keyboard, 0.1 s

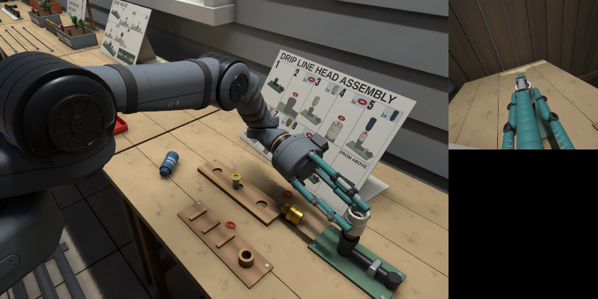R 242 436 384, 52 14 -85, -70 -50 -51, 44. Base. Camera 557, -1 59 81, 100 2 0

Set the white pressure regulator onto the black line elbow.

> f2 x9
